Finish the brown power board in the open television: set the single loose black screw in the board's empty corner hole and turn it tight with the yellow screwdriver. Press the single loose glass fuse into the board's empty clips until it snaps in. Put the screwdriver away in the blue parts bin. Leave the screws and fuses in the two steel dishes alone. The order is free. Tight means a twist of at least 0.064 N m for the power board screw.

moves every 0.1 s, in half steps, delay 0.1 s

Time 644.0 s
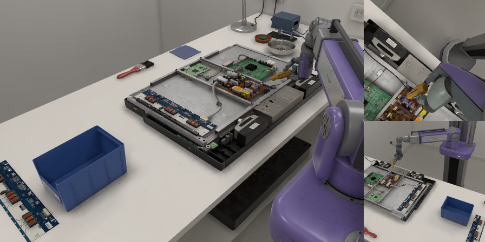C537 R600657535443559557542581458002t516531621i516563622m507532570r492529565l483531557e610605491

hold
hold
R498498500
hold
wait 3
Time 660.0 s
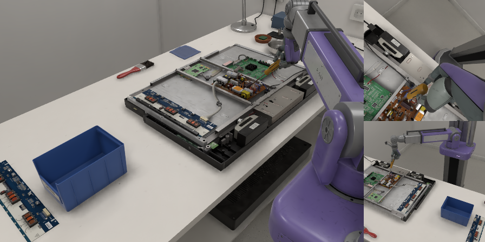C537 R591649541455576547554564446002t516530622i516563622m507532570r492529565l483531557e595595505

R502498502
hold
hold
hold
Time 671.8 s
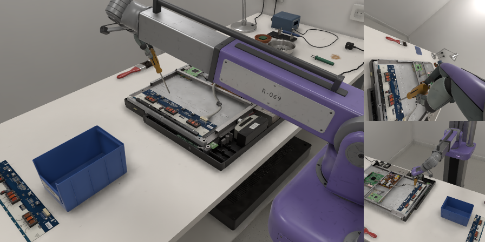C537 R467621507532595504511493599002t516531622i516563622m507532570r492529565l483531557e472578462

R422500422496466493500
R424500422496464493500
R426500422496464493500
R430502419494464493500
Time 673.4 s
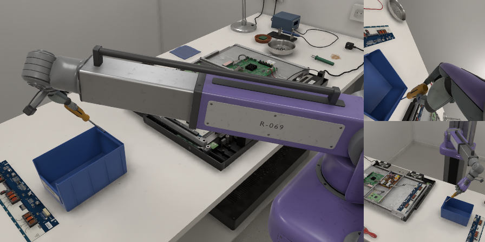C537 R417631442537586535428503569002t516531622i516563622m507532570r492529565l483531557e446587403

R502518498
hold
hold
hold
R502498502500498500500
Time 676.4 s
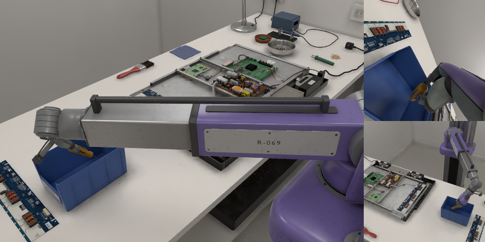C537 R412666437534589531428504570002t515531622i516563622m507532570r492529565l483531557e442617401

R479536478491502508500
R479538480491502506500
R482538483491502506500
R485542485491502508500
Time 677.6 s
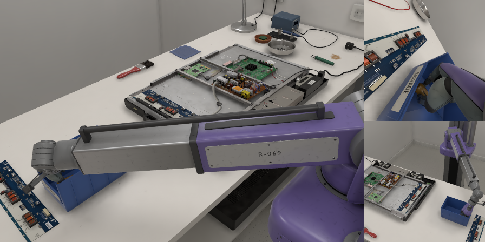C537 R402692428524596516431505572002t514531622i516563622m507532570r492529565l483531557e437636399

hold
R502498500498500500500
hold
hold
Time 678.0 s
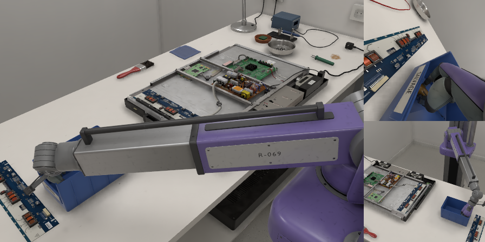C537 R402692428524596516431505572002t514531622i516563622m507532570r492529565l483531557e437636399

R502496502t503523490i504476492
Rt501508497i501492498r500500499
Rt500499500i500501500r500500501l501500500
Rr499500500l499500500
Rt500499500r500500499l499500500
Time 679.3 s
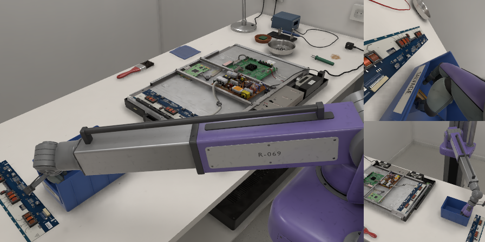C537 R402692428523596515431505572019t515520622i515574623m506534582r491530573l482531564e437636399

Rt500501500m500501503r500501503l500501503
Rm500501503r500501503l500501502
Rm500501503r500500502l500501502
Rm500501502
R502494500r500500501
R502480500l500500502
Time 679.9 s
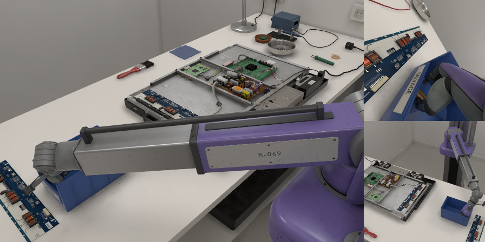C537 R402692428523596515431505572019t515521622i515574623m506536586r492531578l482532569e437636399

R502460500
R502436500
R502418500
R504410499
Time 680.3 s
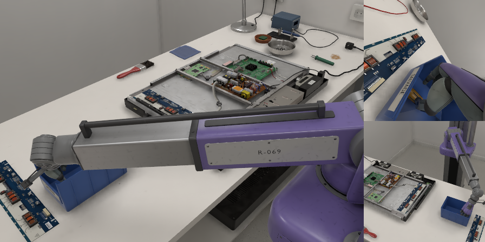C537 R402680428523596515431505572019t515521622i515574623m506536586r492531578l482532570e437625399

R502410500
R502410502
R502412502
R502422500
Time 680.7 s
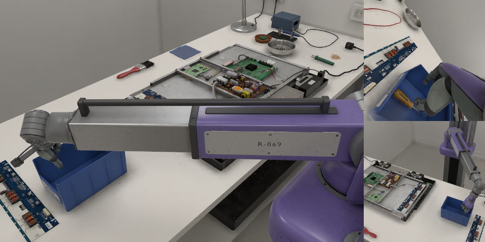C537 R402661428523596515431505572019t515521622i515574623m506536586r492531578l482532570e438609399

R502436500
R502450500
R502464502
R502480502
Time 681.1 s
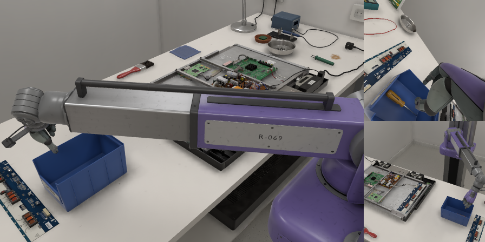C537 R402651427523596515431505572019t515521622i515574623m506536586r492531578l482532570e437600399

hold
R504498499
hold
hold
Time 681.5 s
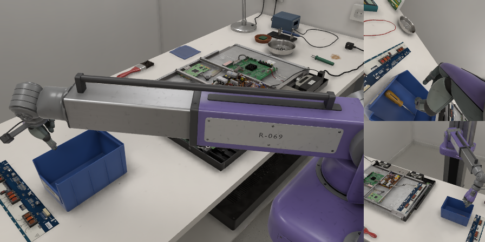C537 R402649427523596515431505572019t515521622i515574623m506536586r492531578l482532570e438599399

Rt500496501i500504500
Rt500487502i500514499
Rt500477502i500523498
Rt500474500i500524496
Rt500480498i500517496
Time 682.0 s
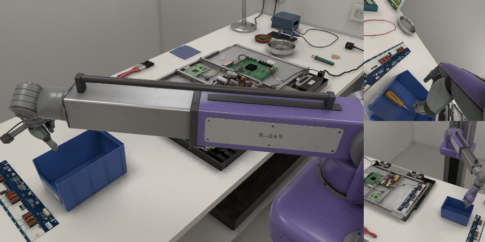C537 R402649427523596515431505572043t515506624i515591622m506536586r492531578l482532570e438599399

hold
hold
hold
R511500522t500502500i500498501
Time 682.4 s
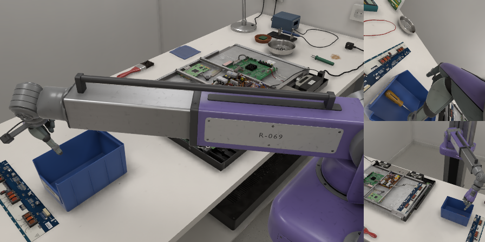C537 R402649427523596515431505572064t515491622i515603618m506536587r492531578l482532570e438599399

R522502544498500500500t500506500i500495502
R535502570t500509500i500492502
R545504588497500503500t500511500i500491502
R550506600497500503500t500510498i500491501
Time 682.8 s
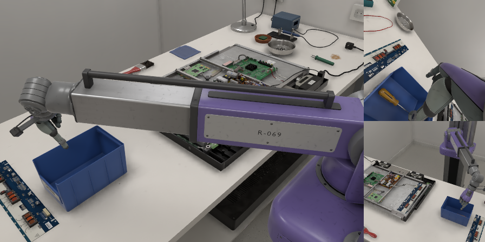C537 R407650439523596514431506572054t515497622i515597620m506536586r492531578l482532570e444600412

R548506600496500501500t500511491i500491496
R548504600496500501500t500511487i500491491
R547504598t501509487i501490486
R551506597496500501500t501509491i501490487
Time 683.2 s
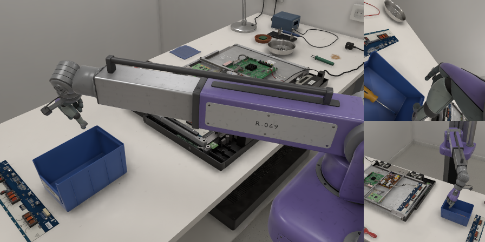C537 R417652460522597511431508572034t515512612i515585616m506536586r492531578l482532570e453601431

R553506597496500501500t501509494i501490492
R557506594497500503500t501510496i501490497
R560506591t501511498i501490499
R566506588496500501500t501511499i502490499
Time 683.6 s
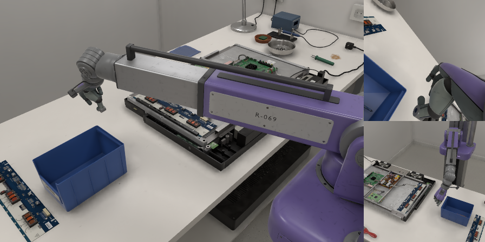C537 R430654483521597508430509571015t517524604i517571605m506536586r492531578l482532570e463602449

R569506585496500501500t500510500i501490499
R573506583496500501500t500506500i501490499
R574504580t500504500i500495500
R576504580498500500500t500504499i500496499
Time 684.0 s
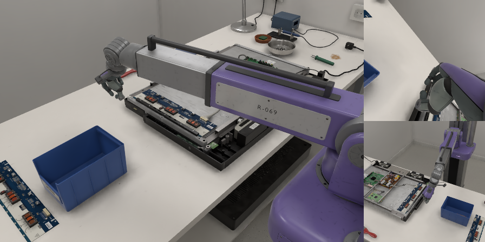C537 R442656498520598505430511571000t517533604i518561604m506536586r492531578l482532570e476603466

R576506580496500501500t500497499i500498499r500500499l501500500
R576508580496500501500t500499498i501494497m500499496r500499496l501500497
R578506578497500503500t500499500i500499500m500500501r500500499l500500501
R581506573497500503500t500503501m500500501l500500501
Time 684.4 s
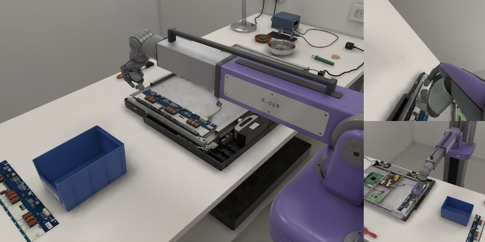C537 R458658515520598502430512570000t517533603i519557603m506536585r492531577l482532569e490604482

R586506570t500504501
R587506565498500500500t500501499i500499499
R591506560496500501500t500502500i500501500
R592506558496500501500
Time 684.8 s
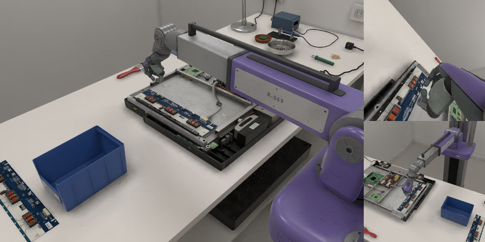C537 R476659530518598500430513570000t517536603i519557603m506536587r492531578l482532570e507606495

R596506555496500501500t500501500
R595506553496500501500t500501500
R595506553496500501500
R595506551
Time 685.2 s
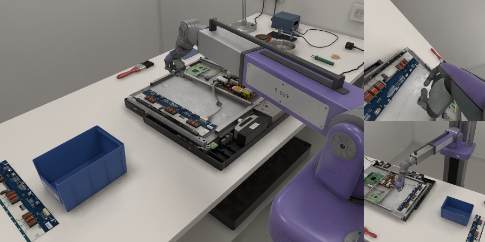C537 R496661542517598496429515569000t517538604i519559604m506536587r492531578l482532570e524607507

R599506551496500499500
R600506546
R601508542496500501500
R602508536496500501500
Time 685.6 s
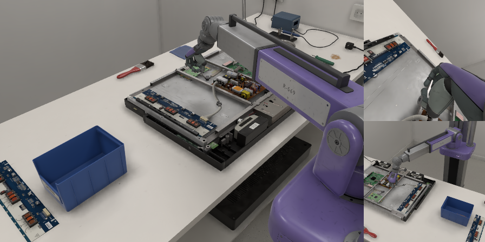C537 R517663553517598494429517569000t517538604i519559604m506536587r492531578l482532570e542608517

R605506531496500501500
R606506527496500501500
R603506523496500501500
R607508522
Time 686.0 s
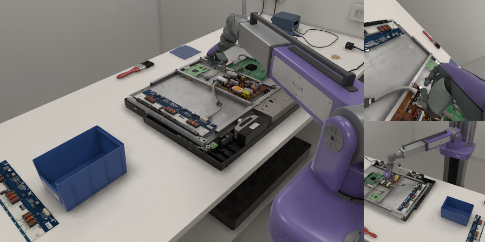C537 R539665559516598491429518568000t517538604i519559604m506536587r492531578l482532570e562610524

R605508523496500501500
R607508524
R603510523496500499500
R590516518496500499500
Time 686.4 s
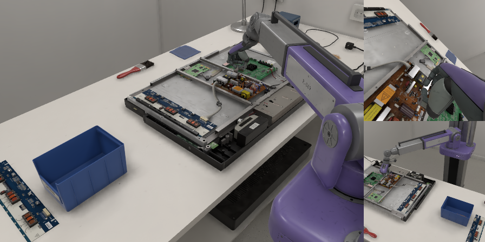C537 R562667564515598488429519568000t517538604i519559604m506536587r492531578l482532570e581611530

R570524514
R543528509
R521528504
R508516500
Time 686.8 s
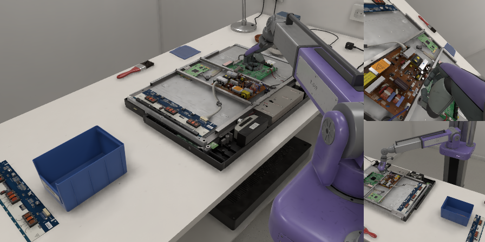C537 R575673567515598486429520567000t517538604i519559604m506536587r492531578l482532570e590616533

R502504498500500500500
hold
R500498498
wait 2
R498498498
R497498497
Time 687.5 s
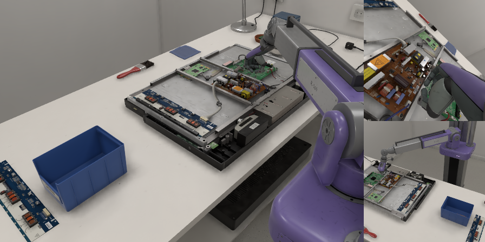C537 R575674567515598486429520567000t517538604i519559604m506536587r492531578l482532570e590617533

hold
hold
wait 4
R500508498
R500518498
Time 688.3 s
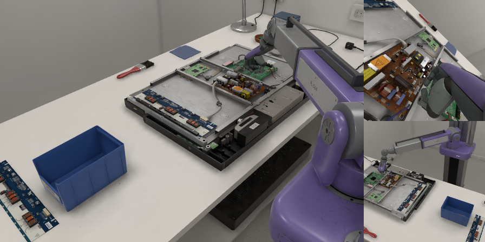C537 R575674567515598486429520567000t517538604i519559604m506536587r492531578l482532570e590618533

R500530498500498500500
R499536496
R499532496500498500500
R500522498500498500500
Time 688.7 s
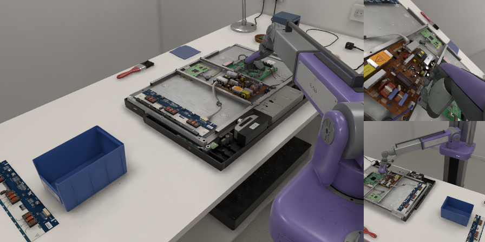C537 R574681567515598486428521566000t517538604i519559604m506536587r492531578l482532570e590624533

R500510498
R500502498
hold
hold
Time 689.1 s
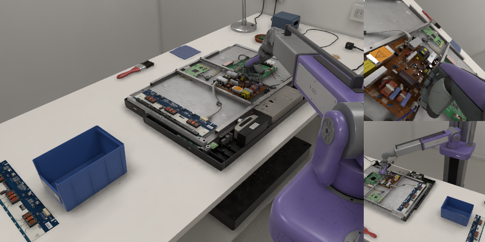C537 R574684567515598486428521566000t517538604i519559604m506536587r492531578l482532570e590625533

R500500500
R500502500
R500504498
R500504498
R500504498
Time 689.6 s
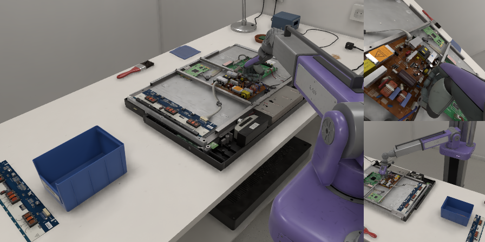C537 R574685567515598486428521566000t517538604i519559604m506536587r492531578l482532570e590626533

R500506498
R500498498
hold
hold
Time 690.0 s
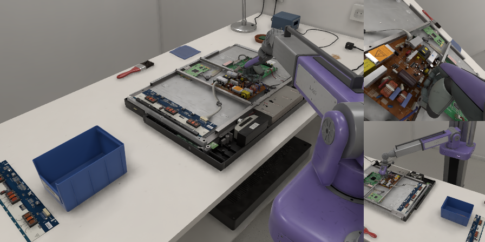C537 R574685567515598486428521566000t517538604i519558604m506536587r492531578l482532570e590626533

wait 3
Ri500500501
hold
hold
R502498498
R503500497
R503500497
R503500495
hold
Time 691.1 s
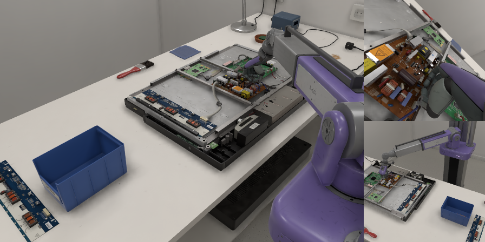C537 R575685566515598486428521566000t517538604i519558604m506536587r492531578l482532570e590627533

Ri500500499
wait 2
Rt500499500
R500500500
R500502500
hold
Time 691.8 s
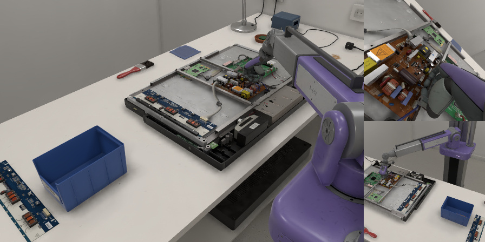C537 R575685566515598486428521566000t518537604i519558603m506536587r492531578l482532570e590627533

R500498498
hold
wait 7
R502498498498498498500t500500501
R502500498497498497500
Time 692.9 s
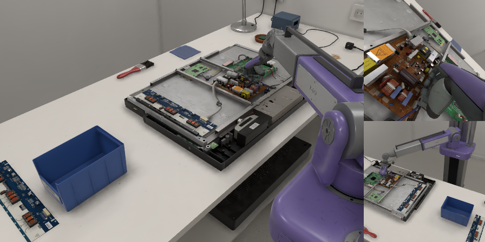C537 R575685566515598486428521566000t517537604i519558603m506536587r492531578l482532570e590627533

R500500498497500497500
R500500498497500497500
R500502498497500497500t500500499
Rm499501500
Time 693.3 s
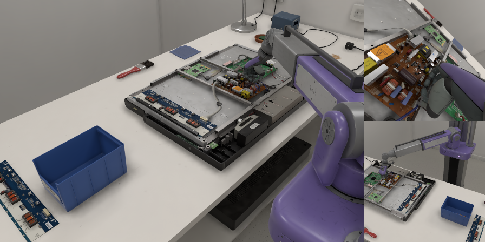C537 R575685566518597484428524565000t518537605i519558603m507536587r492531578l482532570e589626534

Ri500500501
hold
Rt500501500i500499500
R500502498t500505500i500496499m500500501
Ri501495498
hold
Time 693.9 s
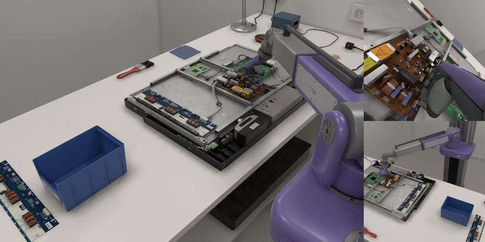C537 R575685566518597484428524565000t517541604i519556603m506536587r492531578l482532570e589626534

R500500498i500497499
hold
Rt500501500
R500502498t500502500i500498499
hold
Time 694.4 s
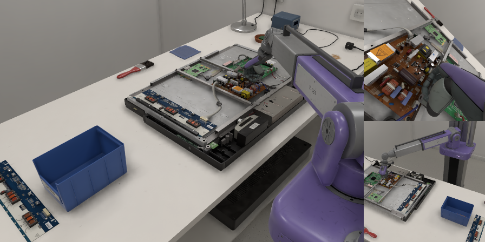C537 R575685566518597484428524565000t517542604i519554603m506536587r492531578l482532570e589626534

Rt501500498i501497498m500500499r500500499l501500499
Rt501501497i501496497m500499496r500499496l501500497
Rm500498496l502499496
Rt500503498i500496498m500498496r500499496l502499496
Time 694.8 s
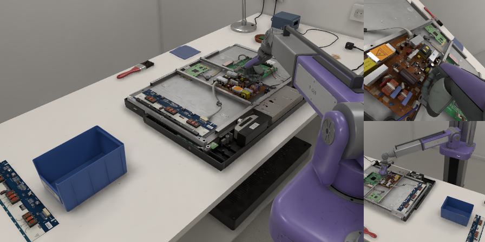C537 R575685566518597484428524565000t518541603i520553602m506535584r492531575l482532568e589626534

Rm501498496r500499496l502500496
Rm501498496r500499496l501500496
Ri501496498m500499496r500499496l501499496
Rm500499496r500499496l501499496
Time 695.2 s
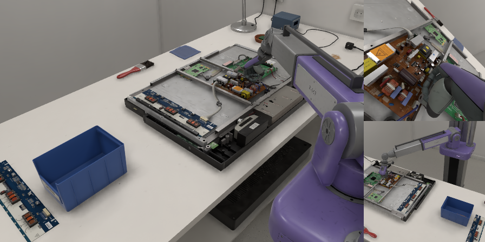C537 R575685566518597484428524565000t517541603i520552602m507533580r492530572l483531563e589626534

Rt501504498m500499496r500499496l501500496
Rm500499496r500499496
Rm500499496r500499496
R500500498m500499496r500500496l500500498
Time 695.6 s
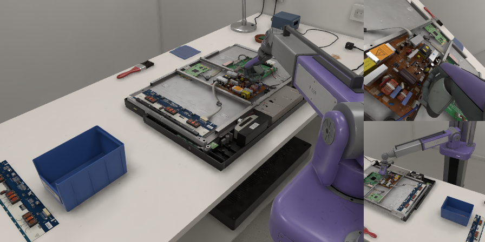C537 R575685566518597484428524565000t518541603i520552602m507532576r492529568l484531559e589626534

R500492498
R500484498m500500497r500500497
R499472496505500505500m500501498r500500497
R499464496510502510500m500501498l500501500
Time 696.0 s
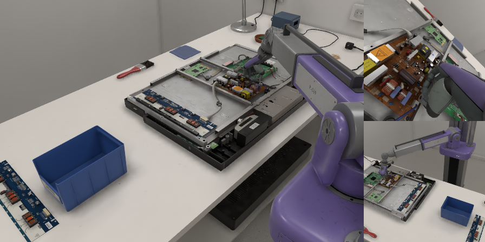C537 R575683566518597484428524565000t518541603i520552602m507531572r492528565l483530557e589624533

R501462496513504512500
R501462496513504514500
R499466496513504514500
R499472496510504510500t500502499i500498499m500500499
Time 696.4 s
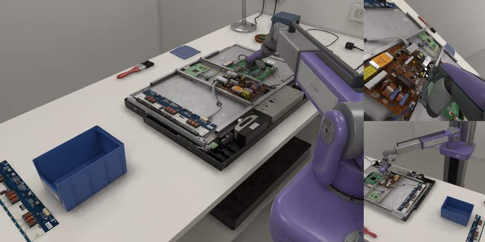C537 R574675566507600494428510569000t518541603i520552602m507532570r492528564l483531556e593619528

R500478498508504507500t500501500i500499499m500500503r499501501l501500504
R502484498505502505500m500501505r499501503l501500505
R502492498503500503500i500499499m500501506r499501504l501500506
Rt500501499m500501505
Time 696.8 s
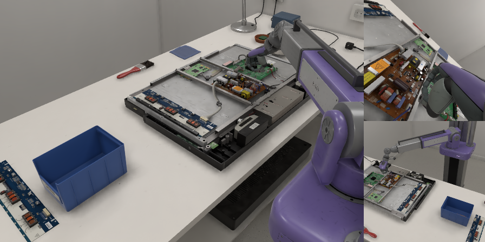C537 R574672566503600498429504570000t518541603i520553602m507533573r492529567l483531559e595618525

Rr500500501l500500504
hold
R500498498m500500501
Rt500498503i499503505m500500501r500500499
Rt500485513i497520516m500501503r500500501l501500502
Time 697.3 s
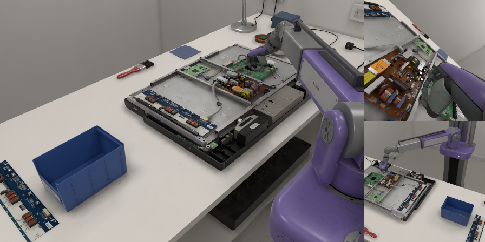C537 R574671566503600498429504570000t517540604i520553603m507533577r492529570l482531562e595618525

Rt499467519i495539518r500501503
Rt498459515i496543511m500501503r500500505l500500502
Rt499464507i499533501m499502507r500500505l500500502
Rt500480501m499502507r499501503l500500502
